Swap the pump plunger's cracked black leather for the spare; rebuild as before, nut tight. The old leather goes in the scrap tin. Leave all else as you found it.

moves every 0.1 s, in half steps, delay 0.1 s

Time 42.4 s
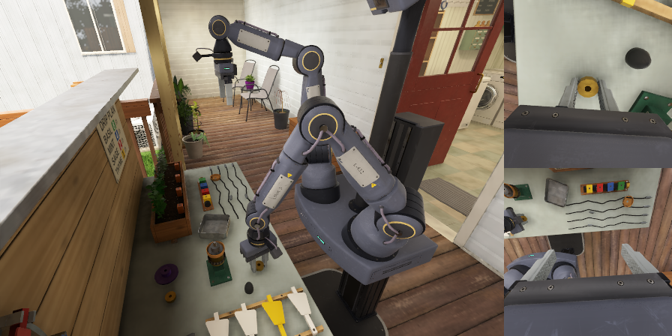C530 R474556471500600500469500595110e548523472 L501673379500600500413500451032e537545377

hold
hold
L502500500500500500515
hold
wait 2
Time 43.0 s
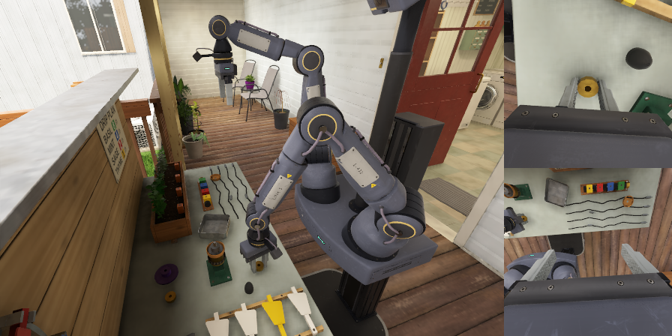C530 R474556471500600500469500595110e548523472 L501674379500600500413500451036e537545377

hold
hold
L502488498
L502472498
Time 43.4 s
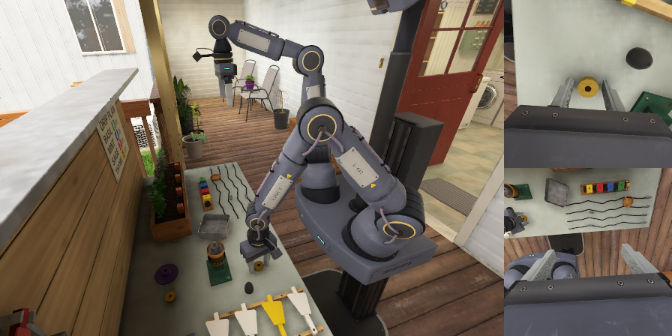C530 R474556471500600500469500595110e548523472 L501674379500600500413500451048e537545377

L498446500500504500500
L488418500500514500500
L473404498500524502524
L459402496500532500500
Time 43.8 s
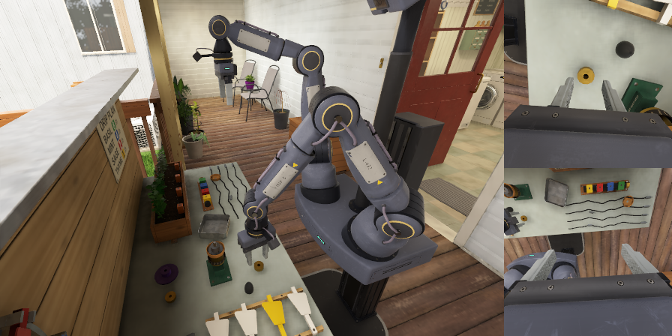C530 R474556471500600500469500595110e548523472 L499660379500600500410500457048e543539375

L447412498500534500500
L435416495500536500500
L425434497500538500500
L408458495500538500500
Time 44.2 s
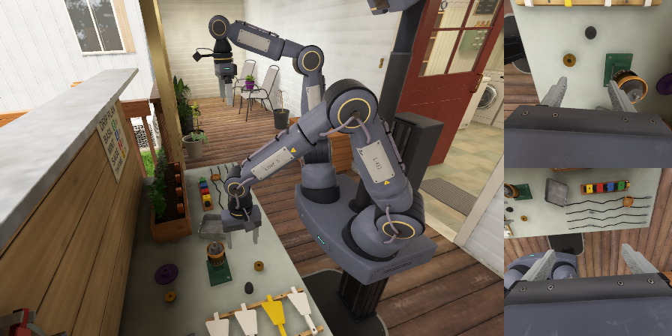C530 R474556471500600500469500595110e548523472 L487642378500600500402500481072e549535370

L408486495500538500500
L425514497500536500500
L451534497500534500500
L480548499500528502500
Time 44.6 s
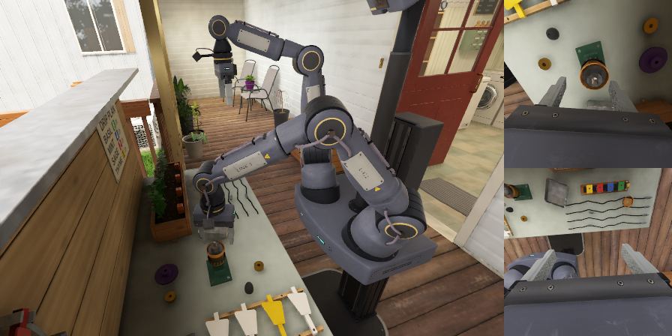C530 R474556471500600500469500595110e548523472 L469641377501600500400501509072e538543369

L498546498500518502497
L504532499500508502500
L502516500
L502506500500500500500
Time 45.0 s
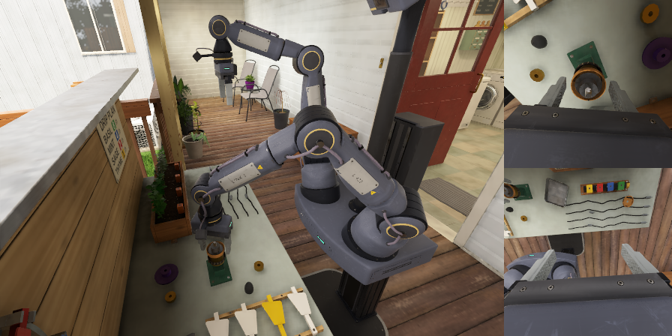C530 R474556471500600500469500595110e548523472 L467649377500600500402500520072e533548368

hold
hold
L504498499500500500483
hold
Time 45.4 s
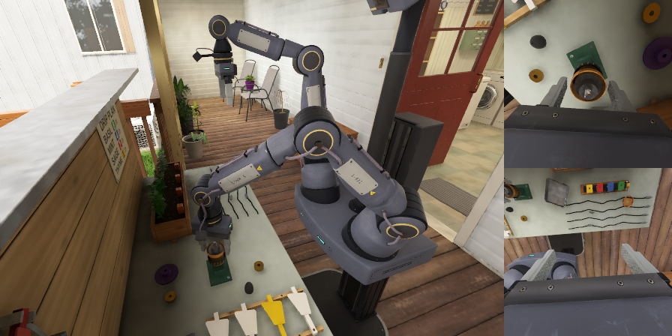C530 R474556471500600500469500595110e548523472 L467650377500600500402500520062e533548368

hold
hold
L502500500500500500494
Le499504492
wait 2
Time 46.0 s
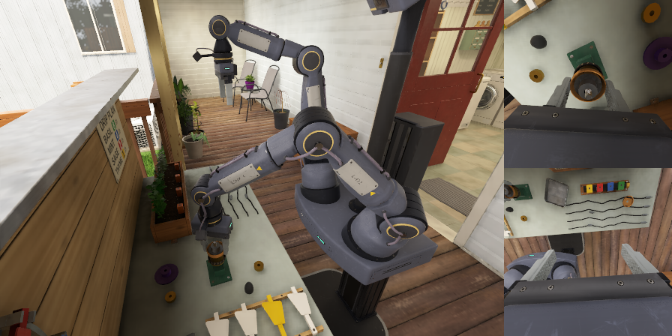C530 R474556471500600500469500595110e548523472 L467650377500600500402500520056e533549368

hold
L502486500
L502472500
L502454500
L502444500
